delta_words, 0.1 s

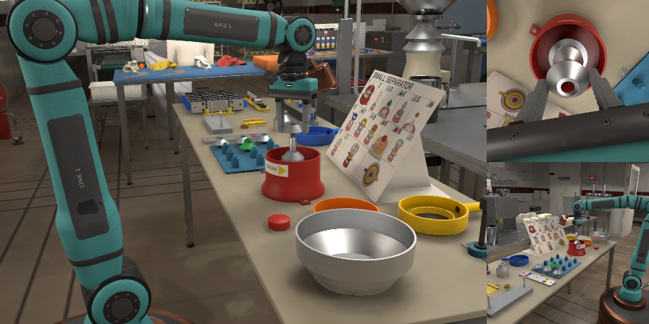R 115 282 1181, 0 100 0, -85 0 53, 57. Camera 445, -1 30 95, 100 3 0

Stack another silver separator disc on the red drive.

R left 1 down 33 tipaway 0 close 5
